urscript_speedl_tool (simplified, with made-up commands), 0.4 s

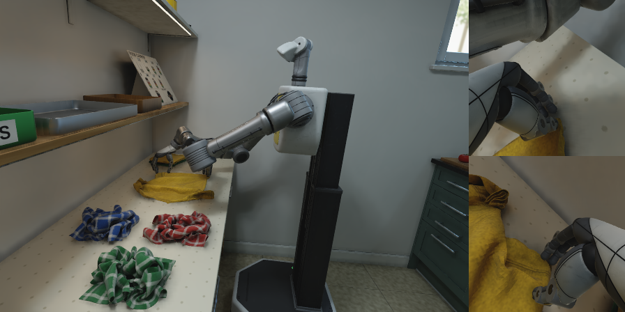R -361 477 1356, -3 100 0, -98 -3 -20, 45, tips 14 20 134, 24 81 135, 6 82 135, -11 82 131. L -115 495 1404, 0 99 14, 0 14 -99, 7, tips 17 -39 134, 25 -62 136, 7 -62 135, -11 -62 132. Base. Camera 1313, 2 26 97, 100 -7 0

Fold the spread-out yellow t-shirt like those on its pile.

right: speedl(in_tool([0.000, -0.001, 0.025, 0.00, 0.00, 0.00]), a=5)
right: rq_move(144)
right: set_thumb([0.000, 0.000, 0.000])
right: set_index([0.000, 0.000, 0.000])
right: set_middle([0.000, 0.000, 0.000])
right: set_ring([0.000, 0.000, 0.000])
left: speedl(in_tool([0.000, 0.000, 0.000, 0.00, 0.00, 0.00]), a=5)
left: rq_move(235)
left: set_thumb([0.000, 0.000, 0.000])
left: set_index([0.000, 0.000, 0.000])
left: set_middle([0.000, 0.000, 0.000])
left: set_ring([0.000, 0.000, 0.000])
set_base([0.000, 0.000, 0.000])
